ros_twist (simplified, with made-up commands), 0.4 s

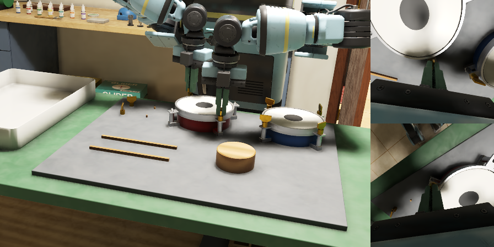R 315 -92 86, -1 0 -100, 30 95 0, 3. L 472 30 84, 0 0 -100, -13 99 0, 3. Base. Camera 1582 205 489, -90 -22 -37, -25 97 5

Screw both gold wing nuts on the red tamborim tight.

right_twist: {linear: {x: 0.000, y: 0.000, z: 0.000}, angular: {x: 0.00, y: 0.00, z: 0.00}}
right_gripper: {position: 0.000}
left_twist: {linear: {x: 0.000, y: -0.001, z: 0.000}, angular: {x: -0.01, y: 0.01, z: -0.89}}
left_gripper: {position: 0.000}
cmd_vel: {linear: {x: 0.000, y: 0.000}, angular: {z: 0.000}}
